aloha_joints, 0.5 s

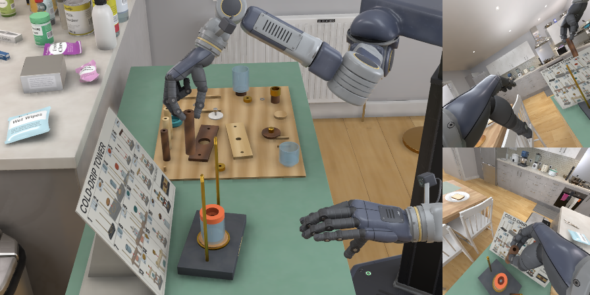R joints -7 107 66 74 -68 -87 -8, 581 -439 379, 31 27 -91, 66 -75 1, 15, tips 15 32 124, 24 62 125, 7 61 125, -10 43 57, -22 42 52. L joints 6 73 -39 43 102 -48 -50, 712 -67 288, 26 -68 -69, -43 56 -71, 96, tips 15 12 123, 21 -106 124, 4 -106 125, -13 -107 122, -28 -104 102. Torso joints 515. Base. Camera 1501 203 1013, -72 -44 -54, -50 86 -3
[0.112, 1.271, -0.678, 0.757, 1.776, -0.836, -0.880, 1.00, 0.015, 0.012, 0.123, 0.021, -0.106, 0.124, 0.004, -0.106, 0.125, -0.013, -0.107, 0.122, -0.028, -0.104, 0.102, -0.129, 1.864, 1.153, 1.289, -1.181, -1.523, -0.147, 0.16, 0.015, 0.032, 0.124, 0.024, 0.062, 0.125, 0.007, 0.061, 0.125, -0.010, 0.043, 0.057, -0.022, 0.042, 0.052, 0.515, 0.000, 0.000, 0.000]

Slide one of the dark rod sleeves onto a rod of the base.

[0.113, 1.270, -0.678, 0.758, 1.776, -0.835, -0.881, 1.00, 0.015, 0.012, 0.123, 0.021, -0.106, 0.124, 0.004, -0.106, 0.125, -0.013, -0.107, 0.122, -0.028, -0.104, 0.102, -0.232, 1.829, 1.091, 1.177, -1.216, -1.468, 0.090, 0.00, 0.015, 0.038, 0.123, 0.023, 0.058, 0.124, 0.006, 0.059, 0.124, -0.010, 0.043, 0.057, -0.021, 0.041, 0.052, 0.516, 0.000, 0.000, 0.000]
